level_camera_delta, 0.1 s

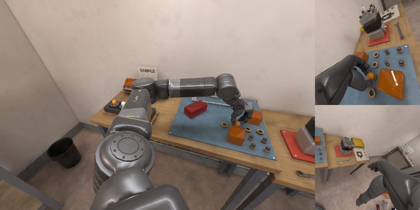R 394 147 2, 0 100 0, 93 0 36, 96, tips 15 -12 123, 21 106 124, 4 106 125, -13 107 122, -28 104 102. L 334 441 418, 0 100 0, -98 0 -20, 19, tips 15 -27 125, 24 -62 125, 6 -59 126, -10 -40 66, -22 -39 59. Base. Head 69 36. Camera 484, -5 61 79, 100 8 0

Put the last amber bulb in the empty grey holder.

R500500500500500500500 L500500500500500500483t501490498i499505499m500500499r500500498l501499498 B500500500
